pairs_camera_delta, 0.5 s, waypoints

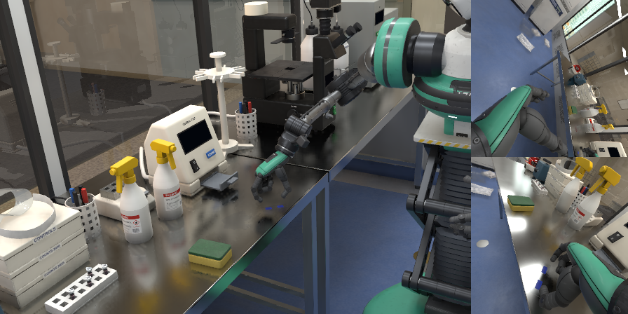R 107 122 1539, 13 97 19, -98 16 -15, 35, tips 15 12 115, 15 82 117, 6 44 73, -10 41 65, -21 39 58. L 462 88 1070, -80 -5 60, 46 -69 55, 96, tips 15 12 123, 21 -106 124, 4 -106 125, -13 -107 122, -28 -104 102. Camera 764, -8 -91 -40

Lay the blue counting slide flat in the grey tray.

R: position x=+3 y=+8 z=+1 rotation rx=-0.3 ry=+0.2 rz=+0.7 grip=+8 thumb thumb_x=+0 thumb_y=-5 thumb_z=+5 index index_x=+0 index_y=+5 index_z=+4 middle middle_x=-1 middle_y=+0 middle_z=+2 ring ring_x=+0 ring_y=+0 ring_z=+2 little little_x=+1 little_y=-1 little_z=+1 | L: position x=+1 y=+0 z=+0 rotation rx=+0.0 ry=+0.0 rz=+0.2
